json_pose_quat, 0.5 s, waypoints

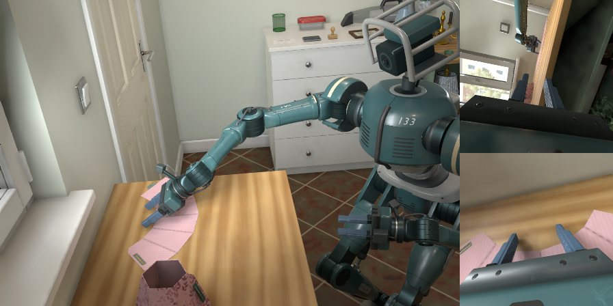R 742 -385 848, 64 -49 -59, -60 -80 1, 77. L 402 71 866, 61 -80 0, 1 1 -100, 32. Base. Camera 1217 693 1667, -52 -70 -49, -77 63 -8
{"right": {"position": [0.742, -0.385, 0.848], "rotation": [0.146, 0.846, -0.281, 0.429], "gripper": 0.077}, "left": {"position": [0.402, 0.071, 0.866], "rotation": [0.229, -0.222, 0.673, -0.667], "gripper": 0.032}, "base": [0.000, 0.000, 0.000]}

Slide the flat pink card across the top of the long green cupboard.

{"right": {"position": [0.701, -0.344, 0.839], "rotation": [0.142, 0.848, -0.285, 0.425]}}
